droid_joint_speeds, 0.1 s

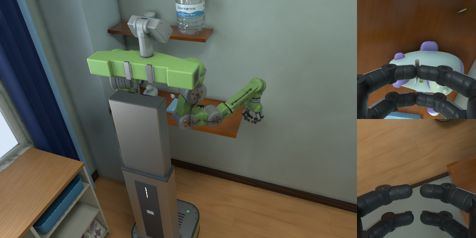R joints 45 -16 79 56 105 165 -10, 369 -485 1079, 0 0 -100, 34 94 0, 8, tips 18 -12 130, 18 12 130, -18 12 131, -18 -11 131. L joints 22 9 60 49 125 144 -63, 557 387 1088, 11 2 -99, 96 26 12, 0, tips 18 7 130, 18 -7 130, -18 -6 130, -18 6 130. Torso joints 838. Base. Camera -962 -558 2093, 73 31 -61, 36 -93 -4

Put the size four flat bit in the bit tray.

[0.00, -0.01, 0.01, 0.00, 0.00, 0.00, 0.00, 0.94, 0.000, 0.000, 0.000, 0.000, 0.000, 0.000, 0.000, 0.000, 0.000, 0.000, 0.000, 0.000, -0.57, -0.21, -0.10, 0.50, -0.22, 0.15, 1.26, 1.00, 0.000, 0.000, 0.000, 0.000, 0.000, 0.000, 0.000, 0.000, 0.000, 0.000, 0.000, 0.000, 0.000, 0.000, 0.000, 0.00]
